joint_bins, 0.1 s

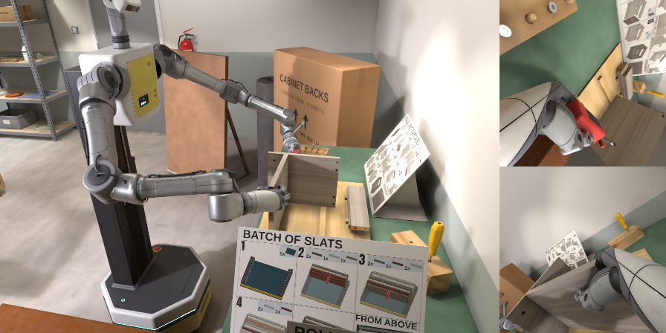R joints 25 52 -17 81 119 -43 12, 704 -326 924, 5 95 -31, 100 -5 0, 9, tips 17 39 134, 26 64 135, 6 64 135, -10 65 131. L joints 46 38 -51 59 132 -49 66, 725 125 826, -1 -99 17, -42 16 89, 35, tips 14 -25 134, 22 -76 136, 5 -76 135, -11 -69 131. Torso joints 859. Base. Camera 846 -1299 1509, -20 87 -45, 98 21 -3

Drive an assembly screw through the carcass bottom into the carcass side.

128 128 128 128 128 128 128 0 128 128 128 128 128 128 128 128 128 128 128 128 128 128 128 128 128 128 128 50 128 128 128 128 128 128 128 128 128 128 128 128 128 128 128 128
